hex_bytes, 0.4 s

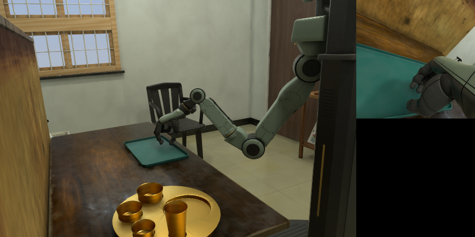R -79 431 1231, -16 98 -7, -98 -15 10, 26, tips 18 32 149, 30 77 150, 8 77 150, -13 48 80. Base. Camera 1185, -1 25 97, 100 5 0

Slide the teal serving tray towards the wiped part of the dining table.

83085248E800800800C9D81381D7F2800800800800800800800800800800800800
